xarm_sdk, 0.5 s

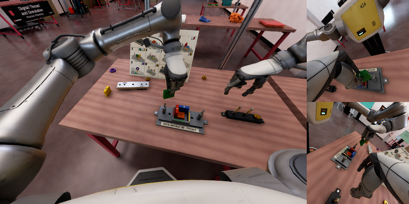R 406 -399 152, 0 0 -100, 30 95 0, 37, tips 13 14 134, 16 87 135, 7 47 80, -11 43 71. L 445 -117 162, 0 0 -100, 98 20 0, 2, tips 16 -37 135, 17 -62 136, 7 -48 70, -11 -46 61. Base. Camera 131 -11 466, 64 -7 -77, -10 -99 0
right.set_servo_cartesian([406.5, -399.2, 151.7, 179.8, -0.2, 162.6])
right.set_gripper_position(303)
right.move_thumb(12.6, 13.7, 133.7)
right.move_index(16.3, 87.1, 135.2)
right.move_middle(6.7, 46.6, 80.2)
right.move_ring(-10.7, 43.2, 71.5)
left.set_servo_cartesian([445.3, -117.1, 161.6, -180.0, 0.2, 101.7])
left.set_gripper_position(19)
left.move_thumb(16.2, -36.6, 134.6)
left.move_index(17.0, -62.4, 135.8)
left.move_middle(7.3, -47.8, 69.6)
left.move_ring(-10.7, -45.8, 61.4)
base.move(0.0, 0.0, 0.0)

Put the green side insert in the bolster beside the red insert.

right.set_servo_cartesian([406.7, -399.1, 151.7, 179.8, -0.2, 162.6])
right.set_gripper_position(304)
right.move_thumb(12.4, 13.9, 133.7)
right.move_index(16.3, 86.9, 135.2)
right.move_middle(6.7, 46.6, 79.5)
right.move_ring(-10.7, 43.2, 71.1)
left.set_servo_cartesian([381.4, -160.8, 141.5, -180.0, 0.0, 77.7])
left.set_gripper_position(0)
left.move_thumb(16.2, -45.3, 132.6)
left.move_index(18.0, -53.7, 132.9)
left.move_middle(7.2, -47.7, 69.4)
left.move_ring(-10.6, -45.9, 61.3)
base.move(0.0, 0.1, 0.0)
